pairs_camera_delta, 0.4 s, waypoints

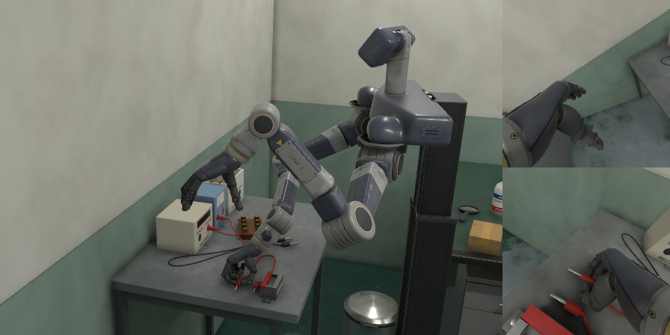R -40 360 1660, -6 100 -2, -99 -6 12, 3, tips 18 33 105, 19 58 107, 7 43 73, -10 40 64, -21 39 58. L -87 84 1264, -2 95 33, 99 5 -10, 96, tips 15 12 123, 21 -106 124, 4 -106 125, -13 -107 122, -28 -104 102. Base. Camera 874, 2 -95 -32

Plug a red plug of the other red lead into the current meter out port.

R: position x=+0 y=-5 z=-1 rotation rx=+0.1 ry=+0.0 rz=-0.1 grip=-3 thumb thumb_x=+1 thumb_y=+9 thumb_z=-3 index index_x=+2 index_y=-9 index_z=-4 middle middle_x=+0 middle_y=+0 middle_z=-4 ring ring_x=+0 ring_y=+0 ring_z=-4 little little_x=+1 little_y=+0 little_z=-4 | L: position x=+0 y=+0 z=+0 rotation rx=+0.0 ry=+0.0 rz=+0.1 | base forward=+0 left=+0 turn_left=+0.0
